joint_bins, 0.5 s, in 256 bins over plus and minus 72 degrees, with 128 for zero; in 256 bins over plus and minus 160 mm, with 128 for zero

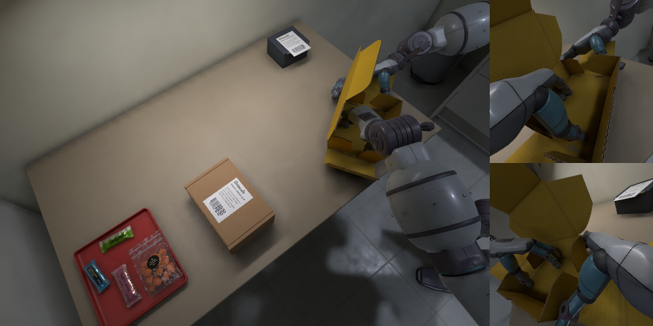R joints 50 57 -47 96 116 -25 7, 697 -201 30, -6 87 -49, 100 6 -1, 119, tips 21 -44 130, 30 159 131, 6 160 131. L joints 72 27 -61 96 60 -59 6, 699 -77 26, -11 -13 -99, -61 79 -4, 89, tips 21 -3 154, 30 -115 156, 6 -110 156. Torso joints 469. Base. Camera 867 478 776, 18 -42 -89, -95 -31 -4

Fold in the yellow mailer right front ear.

128 128 128 128 128 128 128 255 128 128 128 128 128 128 128 128 128 133 134 135 135 153 119 113 217 128 126 129 128 128 128 128 128 128 128 128 128 128
